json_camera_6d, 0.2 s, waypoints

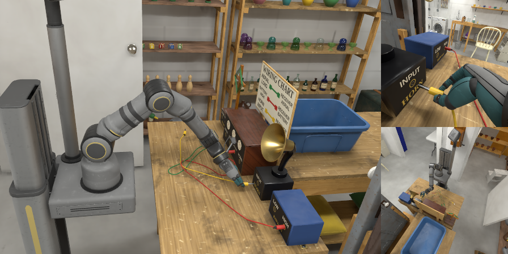R 199 219 1284, 54 68 49, 16 48 -86, 4, tips 13 27 104, 13 48 105, 5 38 52. Base. Camera 847, 6 -88 -48
{"arm": {"position": [0.199, 0.219, 1.284], "rotation": [0.824, -0.544, -0.155, 0.159, 0.485, -0.860], "gripper": 0.004, "thumb": [0.013, 0.027, 0.104], "index": [0.013, 0.048, 0.105], "middle": [0.005, 0.038, 0.052]}, "base": [0.000, 0.000, 0.000]}

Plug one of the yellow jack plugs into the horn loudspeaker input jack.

{"arm": {"position": [0.205, 0.218, 1.286], "rotation": [0.807, -0.565, -0.170, 0.159, 0.485, -0.860], "gripper": 0.000, "thumb": [0.014, 0.036, 0.102], "index": [0.014, 0.040, 0.102], "middle": [0.005, 0.038, 0.052]}, "base": [0.000, 0.000, 0.000]}
